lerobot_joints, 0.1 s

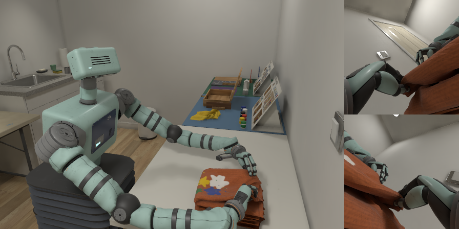R joints 59 17 0 46 124 -66 -68, 708 -81 109, 40 71 -58, 28 50 82, 0, tips 12 31 105, 18 43 106, 2 43 106. L joints 60 19 -12 49 130 -55 -72, 708 50 112, 42 -70 -57, -29 50 -82, 0, tips 13 -30 105, 18 -43 106, 3 -42 106. Torso joints 196. Base. Camera 662 -855 690, -26 90 -35, 96 27 -3
{"right_j1.pos": 59.2, "right_j2.pos": 17.0, "right_j3.pos": 0.4, "right_j4.pos": 46.4, "right_j5.pos": 123.8, "right_j6.pos": -65.7, "right_j7.pos": -68.4, "right_grip.pos": 0, "right_thumb_x.pos": 12.3, "right_thumb_y.pos": 31.4, "right_thumb_z.pos": 105.5, "right_index_x.pos": 17.7, "right_index_y.pos": 43.0, "right_index_z.pos": 105.8, "right_middle_x.pos": 2.3, "right_middle_y.pos": 42.8, "right_middle_z.pos": 105.8, "left_j1.pos": 59.5, "left_j2.pos": 19.0, "left_j3.pos": -12.0, "left_j4.pos": 49.0, "left_j5.pos": 130.4, "left_j6.pos": -54.6, "left_j7.pos": -72.1, "left_grip.pos": 0, "left_thumb_x.pos": 13.1, "left_thumb_y.pos": -29.8, "left_thumb_z.pos": 105.4, "left_index_x.pos": 18.5, "left_index_y.pos": -42.7, "left_index_z.pos": 105.7, "left_middle_x.pos": 3.1, "left_middle_y.pos": -41.7, "left_middle_z.pos": 106.0, "t1.pos": 196.1, "forward.pos": 0.0, "left.pos": 0.0, "turn_left.pos": 0.0}

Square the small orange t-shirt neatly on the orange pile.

{"right_j1.pos": 59.5, "right_j2.pos": 16.8, "right_j3.pos": 0.7, "right_j4.pos": 45.3, "right_j5.pos": 124.0, "right_j6.pos": -66.0, "right_j7.pos": -69.2, "right_grip.pos": 0, "right_thumb_x.pos": 16.4, "right_thumb_y.pos": 65.0, "right_thumb_z.pos": 88.5, "right_index_x.pos": 15.4, "right_index_y.pos": 21.4, "right_index_z.pos": 94.3, "right_middle_x.pos": 4.1, "right_middle_y.pos": 32.6, "right_middle_z.pos": 99.9, "left_j1.pos": 59.6, "left_j2.pos": 18.8, "left_j3.pos": -11.7, "left_j4.pos": 48.3, "left_j5.pos": 130.8, "left_j6.pos": -55.4, "left_j7.pos": -72.8, "left_grip.pos": 0, "left_thumb_x.pos": 16.7, "left_thumb_y.pos": -62.5, "left_thumb_z.pos": 89.4, "left_index_x.pos": 14.7, "left_index_y.pos": -20.9, "left_index_z.pos": 94.3, "left_middle_x.pos": 4.4, "left_middle_y.pos": -30.5, "left_middle_z.pos": 99.6, "t1.pos": 196.1, "forward.pos": 0.1, "left.pos": -0.1, "turn_left.pos": 0.0}
